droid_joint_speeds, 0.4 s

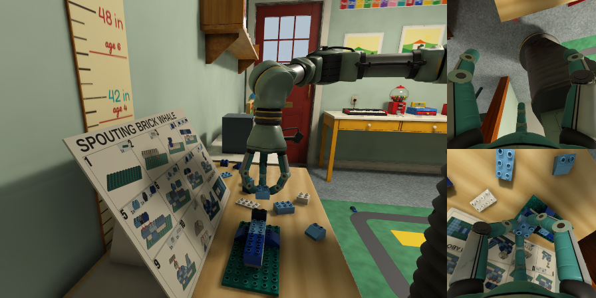R joints 91 30 -101 82 -114 91 122, 577 -160 99, 3 6 -100, 13 99 7, 24, tips 0 -15 143, 20 7 145, -22 8 145. L joints 106 31 -71 123 -110 131 -34, 345 112 325, 0 0 -100, 10 -100 0, 142, tips 0 82 147, 71 -41 147, -71 -41 147. Torso joints 316. Base. Camera 676 350 334, -1 -96 -27, -100 1 0

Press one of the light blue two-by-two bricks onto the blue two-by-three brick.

[-0.04, -0.05, 0.03, -0.05, -0.02, -0.01, 0.19, 0.94, 0.000, 0.000, 0.000, 0.000, 0.000, 0.000, 0.000, 0.000, 0.000, 0.00, 0.00, 0.00, 0.00, 0.00, 0.00, 0.00, 0.00, 0.000, 0.000, 0.000, 0.000, 0.000, 0.000, 0.000, 0.000, 0.000, 0.000, 0.000, 0.000, 0.000]
